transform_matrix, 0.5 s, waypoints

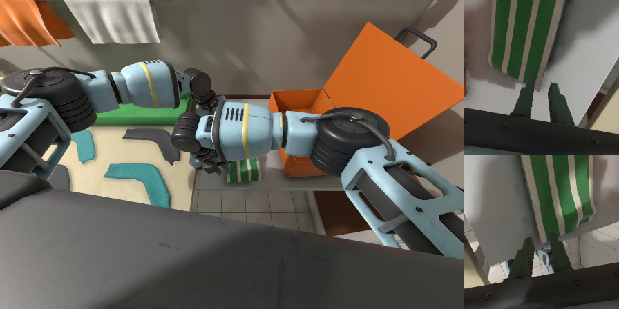R 408 79 837, 6 -33 -94, 21 -92 34, 24. L 608 120 836, 7 -33 -94, -19 92 -34, 22. Base. Head 9 57. Camera 179 12 1307, 53 9 -84, 16 -99 0
right matrix: 0.977 0.205 0.063 0.408 0.215 -0.919 -0.329 0.079 -0.009 0.335 -0.942 0.837; gripper: 0.024
left matrix: -0.979 -0.192 0.070 0.608 -0.204 0.920 -0.333 0.120 -0.001 -0.341 -0.940 0.836; gripper: 0.022
base: 0.000 0.000 0.000
head: 0.162 0.999

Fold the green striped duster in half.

right matrix: 0.775 0.631 0.038 0.448 0.630 -0.765 -0.136 0.030 -0.056 0.129 -0.990 0.844; gripper: 0.028
left matrix: -0.787 -0.616 0.036 0.583 -0.607 0.761 -0.229 0.126 0.114 -0.203 -0.973 0.845; gripper: 0.029
head: 0.161 0.999
